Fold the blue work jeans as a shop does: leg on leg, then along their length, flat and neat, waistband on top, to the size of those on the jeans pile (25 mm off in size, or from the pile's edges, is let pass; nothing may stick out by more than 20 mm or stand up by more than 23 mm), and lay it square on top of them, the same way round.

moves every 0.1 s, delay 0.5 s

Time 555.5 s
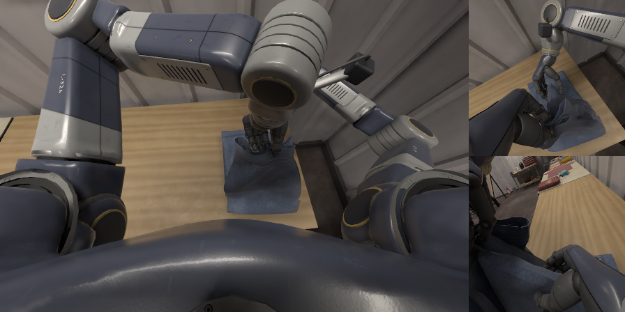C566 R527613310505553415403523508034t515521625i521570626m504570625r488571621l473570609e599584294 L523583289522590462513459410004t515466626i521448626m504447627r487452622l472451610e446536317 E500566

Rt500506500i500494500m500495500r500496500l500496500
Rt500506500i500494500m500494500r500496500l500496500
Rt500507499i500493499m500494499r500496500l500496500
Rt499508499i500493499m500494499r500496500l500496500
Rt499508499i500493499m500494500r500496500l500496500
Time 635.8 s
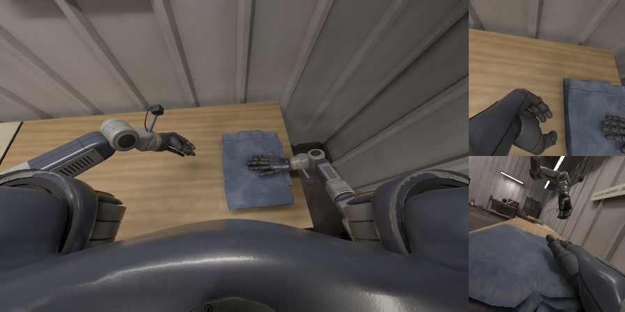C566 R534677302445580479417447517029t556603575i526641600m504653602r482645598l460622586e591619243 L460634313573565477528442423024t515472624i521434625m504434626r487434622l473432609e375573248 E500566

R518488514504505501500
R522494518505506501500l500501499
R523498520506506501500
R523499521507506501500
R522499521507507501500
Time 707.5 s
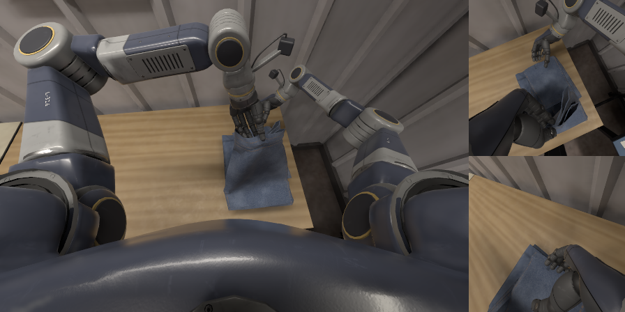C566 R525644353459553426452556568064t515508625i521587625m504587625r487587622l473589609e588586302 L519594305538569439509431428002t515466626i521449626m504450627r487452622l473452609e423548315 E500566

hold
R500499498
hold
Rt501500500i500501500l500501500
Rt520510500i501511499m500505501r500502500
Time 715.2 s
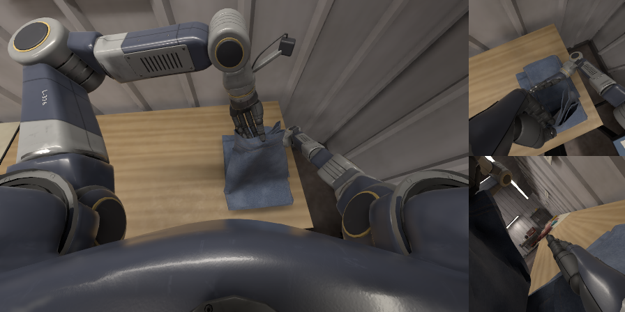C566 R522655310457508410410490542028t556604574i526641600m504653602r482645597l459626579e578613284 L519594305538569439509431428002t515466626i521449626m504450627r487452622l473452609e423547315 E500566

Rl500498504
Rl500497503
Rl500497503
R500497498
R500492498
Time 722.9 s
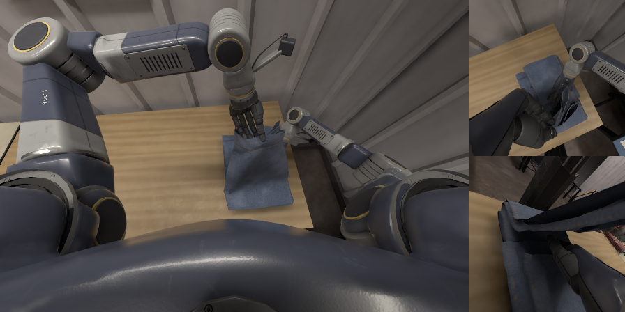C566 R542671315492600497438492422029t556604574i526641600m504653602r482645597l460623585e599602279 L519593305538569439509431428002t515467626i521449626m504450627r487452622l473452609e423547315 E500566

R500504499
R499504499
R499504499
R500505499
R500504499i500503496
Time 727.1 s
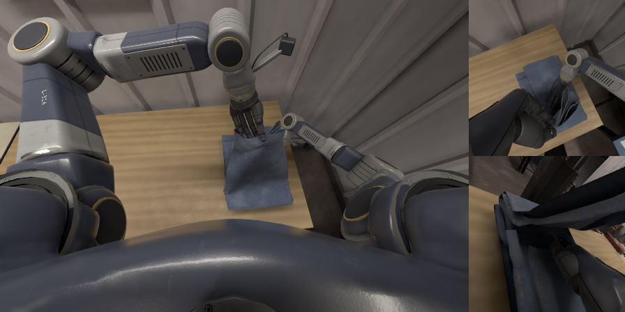C566 R538676313490599496438490422029t556604574i527643597m504652602r483644597l460623585e597605278 L519593305538569439509431428002t515466626i521449626m504450627r487452622l473452609e423547315 E500566

R511492519495510498500i500499501e498491513
R509496518496511499500e498493511
R505498516497511500500
R503500514498511501500m500500499
R502501512498511502500
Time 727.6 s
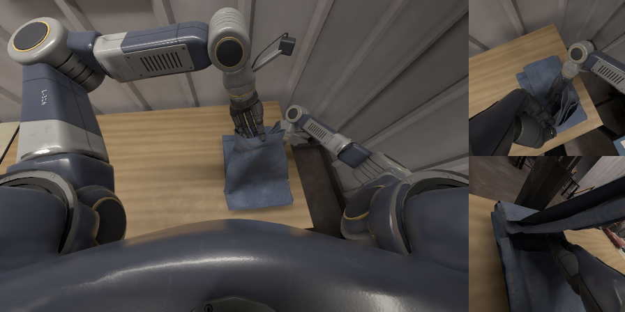C566 R542667318494600496432493427030t556604574i527645595m503652603r483644597l460623585e599601281 L519593305538569439509431428002t515467626i521449626m504450627r487452622l473452609e423547315 E500566

R501501511498510503500
R501501511499510503500
R501501511499511503500
R501502510499511503500
R500502509499510504500
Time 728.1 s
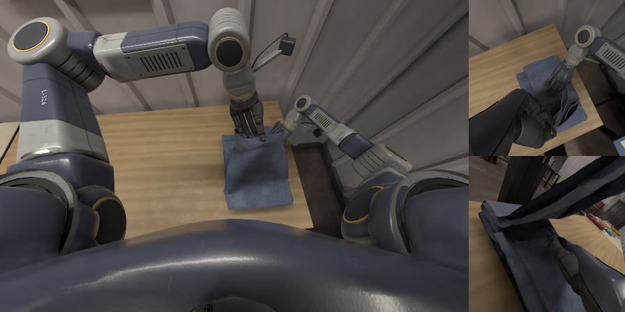C566 R546666328492599490419488443029t556604574i527643597m505653602r483644597l460623585e597600284 L519593305538569439509431428002t515466626i521449626m504450627r487452622l473452609e423547315 E500566

R499502508499510504500
R499503508499511504500
R498504507500511504500
R497505507500510504500e498503497
R495507506500510504500e497504498
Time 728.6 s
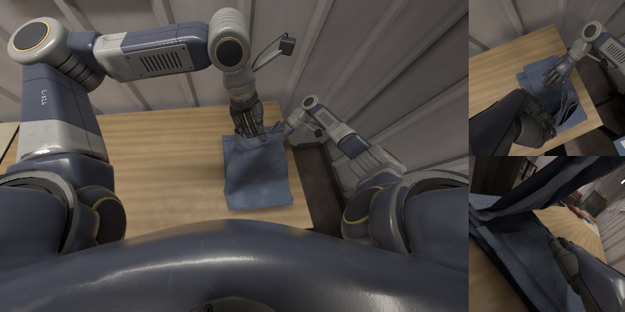C566 R546667335482598489409479463029t556604574i527643597m505653602r483644597l460623585e596602283 L519593305538569439509431428002t515466626i521449626m504450627r487452622l473452609e423547315 E500566

R493508505501510504500
R493509504501509504500
R493508502501507504500
R493507500501505503500
R495504500
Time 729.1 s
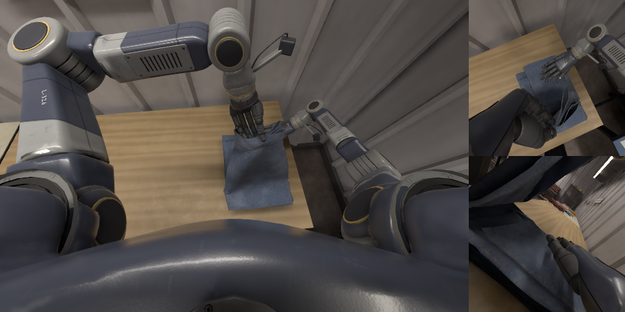C566 R545669339474596492406472481029t556604574i527643597m505653602r483644597l460623585e594604281 L519593305538569439509431428002t515467626i521449626m504450627r487452622l473452609e423547315 E500566

R498501499501501500500
hold
hold
hold
hold
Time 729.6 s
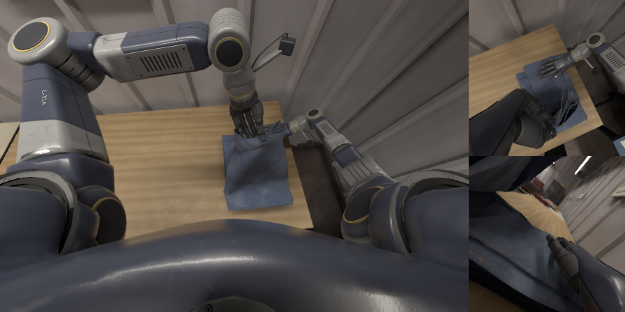C566 R541674342466594497406466494029t556604574i527643597m505653602r483644597l460623585e592608278 L519593305538569439509431428002t515467626i521449626m504450627r487452622l473452609e423547315 E500566

R499502499
R499504499
R499504499
R499504499
R500504499
R500504499
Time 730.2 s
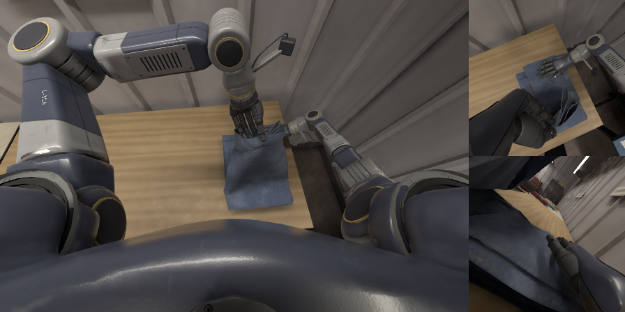C566 R541675342466594498406466494029t556604574i527643597m505653602r483644597l460623585e592609278 L519593305538569439509431428002t515467626i521449626m504450627r487452622l473452609e423547315 E500566

R499504499
R499504499
R499504499
R500504499
R500504499
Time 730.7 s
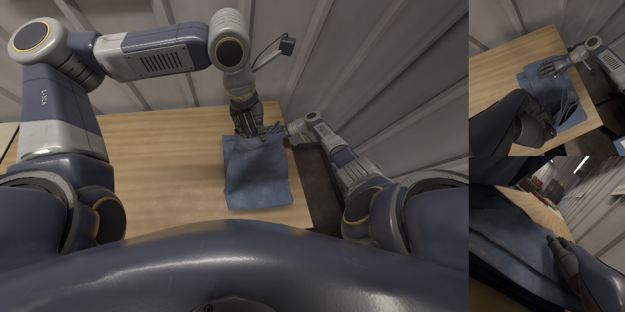C566 R541678342466594497406466494029t556604574i527643597m505653602r483644597l460623585e591609279 L519593305538569439509431428002t515467626i521449626m504450627r487452622l473452609e423547315 E500566

R499504498500500500500
hold
hold
Rm500500501l501499500
hold
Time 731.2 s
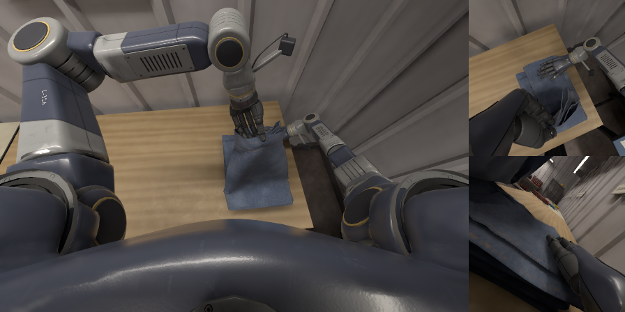C566 R541680342466594497406466494030t556604574i527643597m505653602r483645597l460623585e589609280 L519593305538569439509431428002t515467626i521449626m504450627r487452622l473452609e423547315 E500566

Rr499500501l501499501
hold
hold
hold
Rl500500501
hold
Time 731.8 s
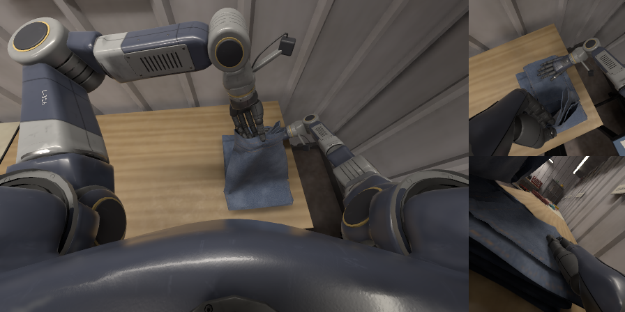C566 R541681342466594497406466494030t556604574i527644597m505654602r483645597l460623584e589610280 L519593305538569439509431428002t515467626i521449626m504450627r487452622l473452609e423547315 E500566

hold
Rm499499501l500500499
Rr500500501
R499501499
R499503499i500499501m500499501r501500500
R500503499r501500500
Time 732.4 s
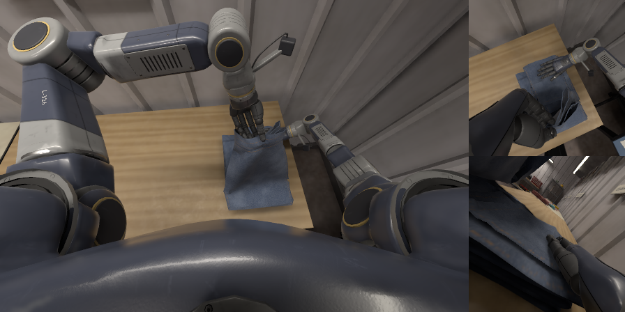C566 R541681342466594497406466494030t556604574i527644596m505654602r482645597l460623585e589610280 L519593305538569439509431428002t515467626i521449626m504450627r487452622l473452609e423547315 E500566

R500503499r501500499l499502497
R500504499l499502496
R500504499r500500499l499502496
R499499499500500500500r500499499l499502496
R500498499500500499500i500499502r500499499l499502495
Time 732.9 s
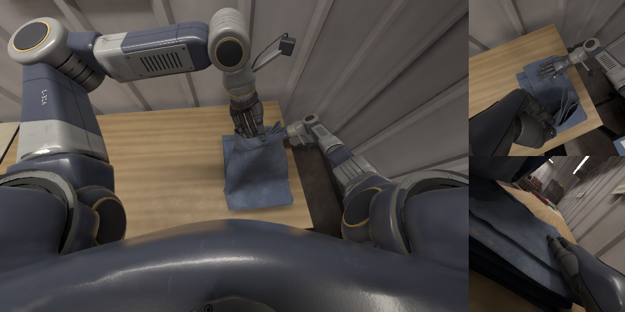C566 R541681342465594497406465494030t556604574i527644597m504653602r482645598l461622587e588610280 L519593305538569439509431428002t515467626i521449626m504450627r487452622l473452609e423547315 E500566

R500500499r500499498l499503494
Rl499503493
Ri500499501r500503493l500501497
Ri500499500r500502495l500499502
Rr500501498
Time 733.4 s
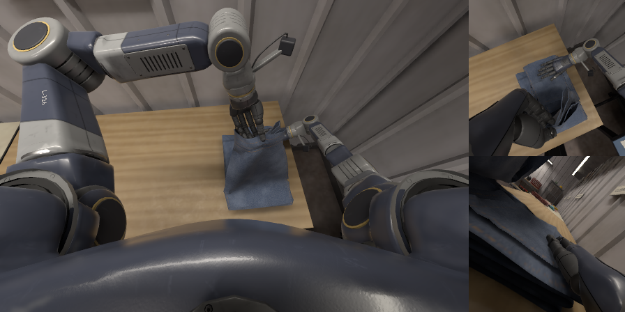C566 R541681342464593498407464493030t556604574i527644596m504653602r482643600l460623586e588610281 L519593305538569439509431428002t515467626i521449626m504450627r487452622l473452609e423547315 E500566

Ri500499501r500499503
Rr500500503l501498503
Rr500498504
R500500499500500499500
R500501499r500499501
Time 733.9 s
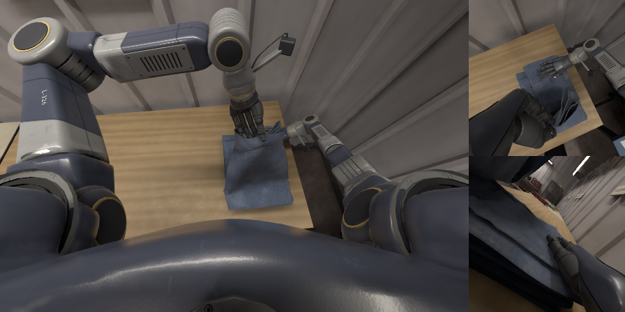C566 R541682342465593498407465493030t556604574i527644596m504654602r482646593l459625581e588610281 L519593305538569439509431428002t515467626i521449626m504450627r487452622l473452609e423547315 E500566

R499502499r500500501l500499501
R499503498i500498502
R500504497
R500504495l500499501
R500503494m500498503
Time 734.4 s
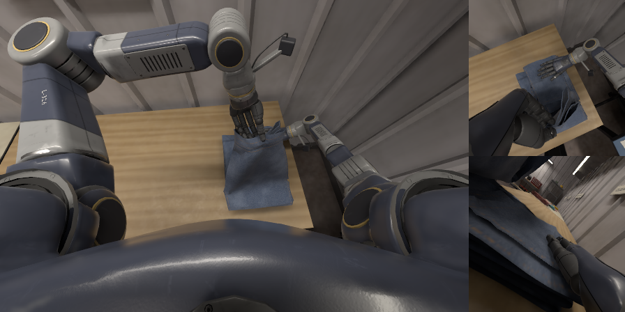C566 R541682342465594498407465493030t556604574i527644596m504654602r482645597l460623584e588610281 L519593305538569439509431428002t515467626i521449626m504450627r487452622l473452609e423547315 E500566

R500503494r500499502l501499502
R499502493m501497503
R499502492i502498503r501498502
R499503492m501497503r501498502
R500503493i503498503m502497503
